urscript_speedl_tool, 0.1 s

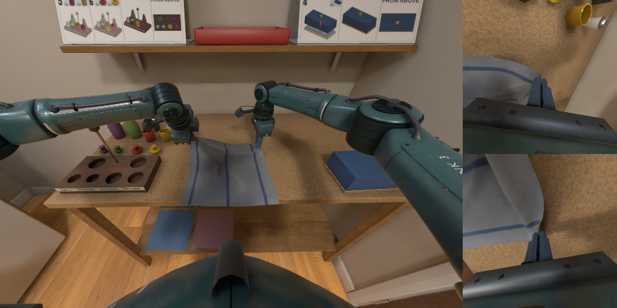R 110 384 500, -1 100 1, -13 -1 99, 3. L -144 316 451, 0 85 53, 0 -53 85, 2. Base. Head 0 41. Camera 471, 0 66 75, 100 0 0

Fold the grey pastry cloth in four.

speedl(in_tool([-0.002, -0.018, -0.035, -0.24, -0.03, 0.12]), a=5) # right
rq_move(242) # right
speedl(in_tool([0.000, 0.000, 0.000, 0.00, 0.00, 0.00]), a=5) # left
rq_move(255) # left
set_base([0.000, 0.000, 0.00])
set_head([0.00, 0.00])
